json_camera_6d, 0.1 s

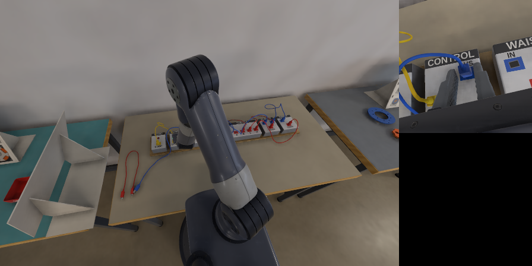R -97 5 846, -17 -13 98, 97 -20 14, 26. Base. Head -10 54. Camera 770, 0 -59 -81
{"arm": {"position": [-0.097, 0.005, 0.846], "rotation": [-0.175, -0.972, -0.158, 0.970, -0.197, 0.142], "gripper": 0.026}, "base": [0.000, 0.000, 0.000], "head": [-0.176, 0.943]}

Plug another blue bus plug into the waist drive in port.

{"arm": {"position": [-0.095, 0.002, 0.829], "rotation": [-0.175, -0.972, -0.158, 0.970, -0.197, 0.141], "gripper": 0.026}, "base": [0.000, 0.000, 0.000], "head": [-0.174, 0.943]}
